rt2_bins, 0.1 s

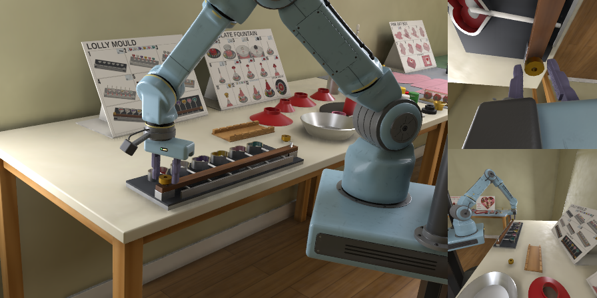R 530 145 847, 0 0 -100, -99 16 0, 37. Base. Camera 145 1149 1303, 22 -91 -34, -96 -26 7

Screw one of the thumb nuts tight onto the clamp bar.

0 127 131 128 128 128 172 123 128 128 128
